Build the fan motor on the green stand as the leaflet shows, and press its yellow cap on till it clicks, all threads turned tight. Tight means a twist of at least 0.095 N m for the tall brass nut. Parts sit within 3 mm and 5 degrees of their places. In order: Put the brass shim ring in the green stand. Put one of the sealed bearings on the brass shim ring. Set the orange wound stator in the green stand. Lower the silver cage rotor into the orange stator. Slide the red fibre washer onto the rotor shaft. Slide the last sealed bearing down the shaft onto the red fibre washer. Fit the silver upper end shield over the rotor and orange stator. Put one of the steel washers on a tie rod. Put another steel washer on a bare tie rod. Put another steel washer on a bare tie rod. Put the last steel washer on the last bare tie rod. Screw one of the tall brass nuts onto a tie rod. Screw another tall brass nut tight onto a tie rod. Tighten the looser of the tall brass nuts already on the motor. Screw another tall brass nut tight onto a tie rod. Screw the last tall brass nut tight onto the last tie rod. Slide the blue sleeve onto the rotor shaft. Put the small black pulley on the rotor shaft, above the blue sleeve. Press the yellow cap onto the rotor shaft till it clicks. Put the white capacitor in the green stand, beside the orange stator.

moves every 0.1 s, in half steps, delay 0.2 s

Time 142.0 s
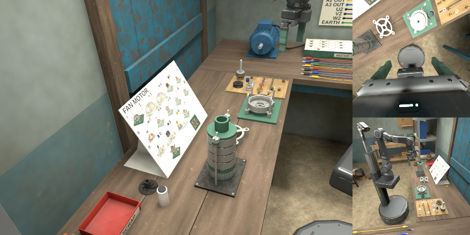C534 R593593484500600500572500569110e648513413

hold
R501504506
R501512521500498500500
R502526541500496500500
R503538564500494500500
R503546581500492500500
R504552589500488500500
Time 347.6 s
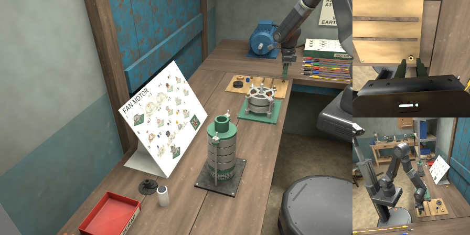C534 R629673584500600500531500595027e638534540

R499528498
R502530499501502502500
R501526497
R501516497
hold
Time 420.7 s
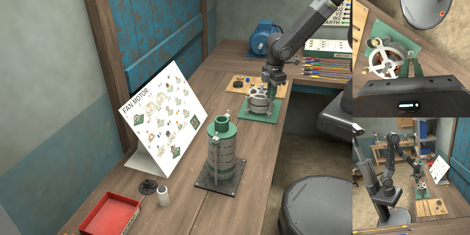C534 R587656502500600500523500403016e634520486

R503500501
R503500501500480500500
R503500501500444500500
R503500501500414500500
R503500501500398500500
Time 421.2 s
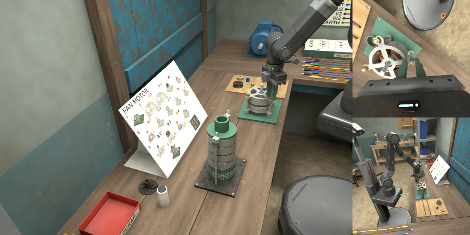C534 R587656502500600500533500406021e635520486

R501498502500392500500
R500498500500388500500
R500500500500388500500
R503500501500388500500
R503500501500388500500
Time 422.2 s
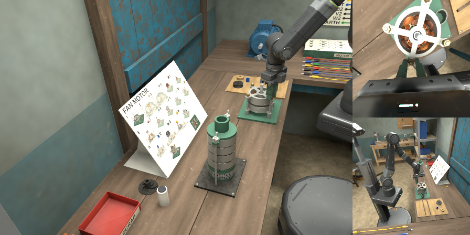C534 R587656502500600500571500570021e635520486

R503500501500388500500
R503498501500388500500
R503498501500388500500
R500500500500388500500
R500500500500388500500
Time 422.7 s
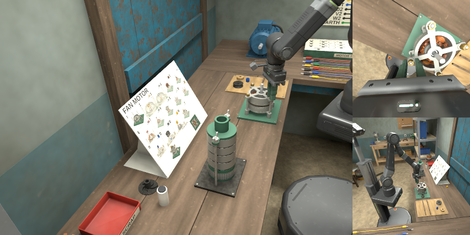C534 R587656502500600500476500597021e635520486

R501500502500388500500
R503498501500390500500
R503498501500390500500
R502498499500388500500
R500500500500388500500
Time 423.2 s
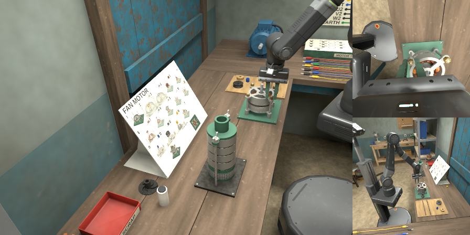C534 R587656502500600500404500529021e635520486

R501500502500392500500
R501500502500402500500
R503498501500428500500
R502498499500466500500
hold
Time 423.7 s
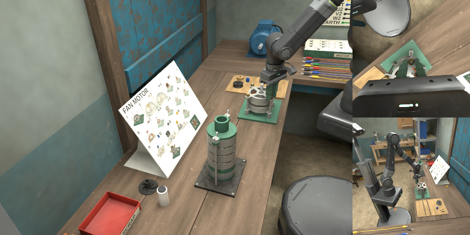C534 R587656502501600500421500438021e635520486

hold
R501500502499500503479
hold
R503500501500500500500
hold
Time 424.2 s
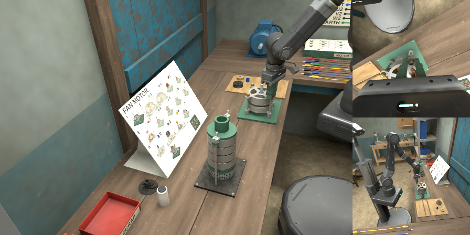C534 R587656502500600500427500432021e635520486

hold
hold
R502500499500516500500
R502500499500546500500
R502500499500576500500
R502500499500598500500
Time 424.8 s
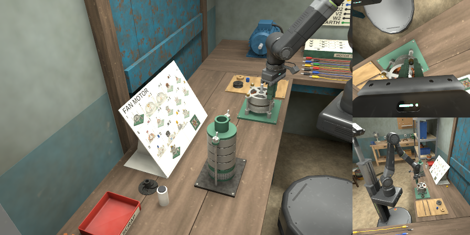C534 R587656502500600500424500435013e635520486

R502498499500608500500
R500498500500612500500
R500498500500614500500
R500498500500614500500
R500498500500612500500
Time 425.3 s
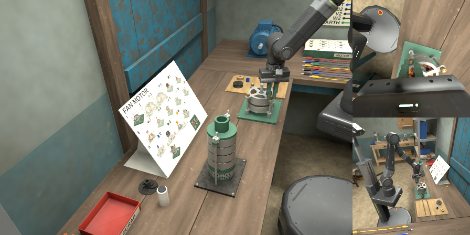C534 R587656502500600500401500516013e635520486

R499498498500612500500
R497498499500614500500
R498498501500614500500
R498498501501614502500
R498498501501612502500
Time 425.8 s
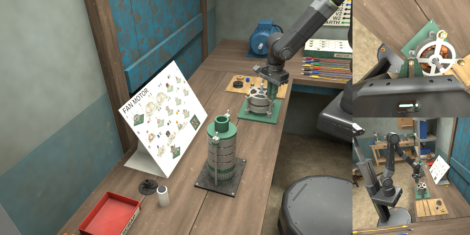C534 R587656502500600500454500589013e635520486

R498498501501612502500
R497498502501614502500
R497498502501614502500
R498498504501614502500
R498498504501612502500
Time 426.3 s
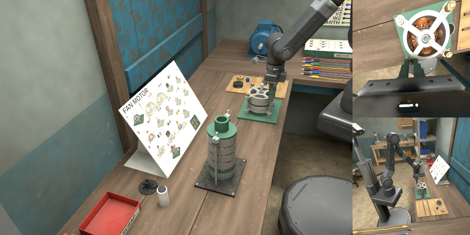C534 R587656502501600500562500579013e635520486

R499498503501612502500
R499498503501614502500
R500498504500614500500
R500498504500606500500
R500498504502590499500
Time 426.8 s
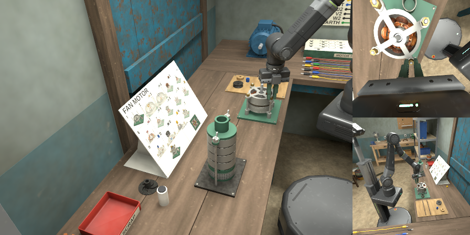C534 R587656501500600500600500497013e635520486

R501498502502564499500
R501498502501532502500
hold
hold
R501498502500502500510
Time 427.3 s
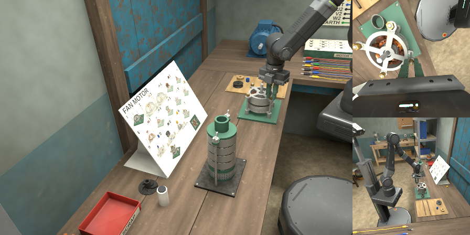C534 R587656502500600500570500428014e635520486

R501498502500502500508
hold
R501498502
R500496500
R500484500
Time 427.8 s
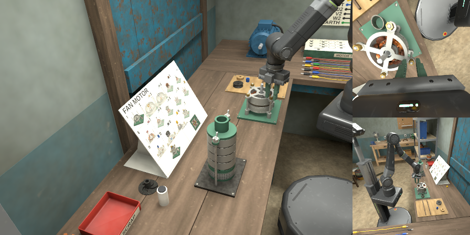C534 R587656502500600500569500427024e635520486

R501468502
R503454508500498500500
R502446518500494500512
R501454539500484500500
R499468562500472500500
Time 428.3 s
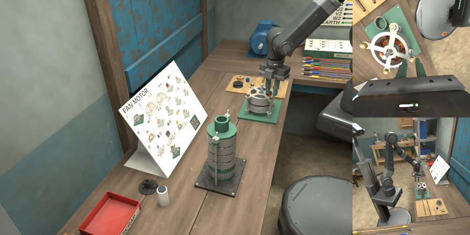C534 R587650502500600500569500428022e641518486

R497488586500458500500
R495502602500444500500
R497512608502434499500
R495518609502426499500
R497522608500422500500
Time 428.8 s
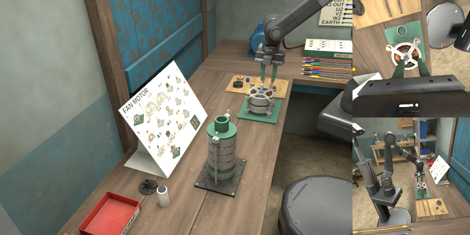C534 R586643521500600499588500452034e643517492

R497524608500418500500
R497524608503416501500
R497522608503416501500
R497522608501420502500
R496524606500422500500
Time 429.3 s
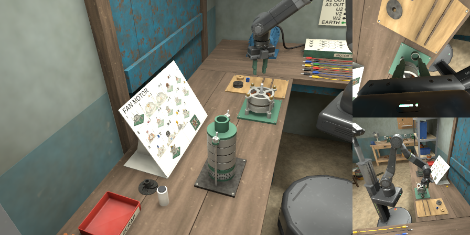C534 R585648547500600499599500515034e632523507

R496528604502428499500
R497532601503434501500
R498540595503446501500
R498546584501458502500
R499552559500472500500
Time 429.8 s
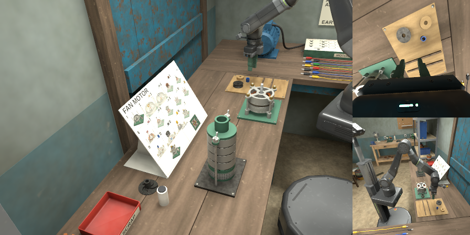C534 R584656578500600500561500580034e624533525

R499552536502484499500
R501542516
R502528503
R502514499501500502500
hold
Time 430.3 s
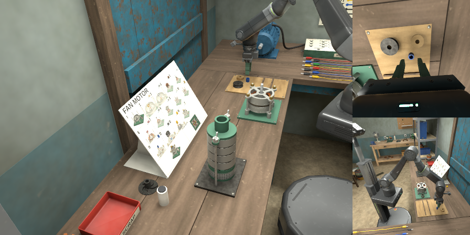C534 R583669593501600500540500591034e617544538

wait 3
R501498497
hold
R501498497
hold
hold
R502508499
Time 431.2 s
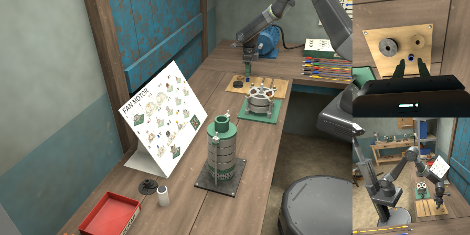C534 R583671593500600500540500591034e617545539

R502520499
R502528499
R502530499
R502524499
R502516499
hold
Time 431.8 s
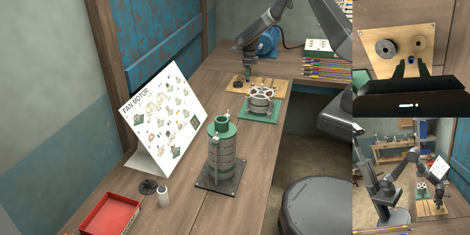C534 R583676593500600500540500591034e615548541

hold
R501498497500500500466
hold
hold
hold
hold
